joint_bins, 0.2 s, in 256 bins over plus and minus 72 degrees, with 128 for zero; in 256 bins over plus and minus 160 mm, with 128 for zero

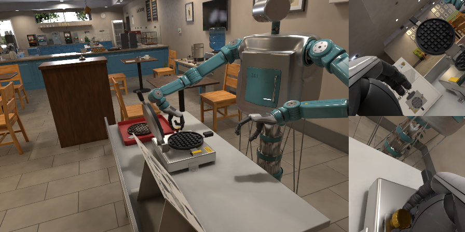R joints 59 29 -50 44 85 -103 -124, 472 -289 106, 0 1 -100, -68 74 0, 19, tips 15 23 124, 15 71 125, 6 43 74. L joints 41 62 -82 131 -32 -41 89, 409 134 188, 50 -29 -82, -71 41 -57, 58, tips 15 -10 124, 21 -83 125, 4 -83 126. Torso joints 398. Base. Camera 1175 740 652, -52 -78 -35, -81 58 -6

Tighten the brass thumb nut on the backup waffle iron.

134 121 122 118 122 121 108 51 128 128 128 128 128 128 128 128 128 128 128 128 128 128 128 128 153 128 128 128 128 128 128 128 128 128 128 128 128 128
